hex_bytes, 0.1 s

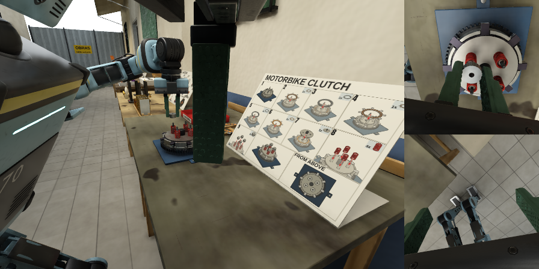R -4 54 60, 0 100 0, -14 0 -99, 110. L -104 179 661, -1 100 0, 99 1 17, 24. Base. Camera 307, 0 36 93, 100 -1 0

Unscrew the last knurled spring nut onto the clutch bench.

8008008008008008000008CC7EA7F97FF7FD8C8E93800800800
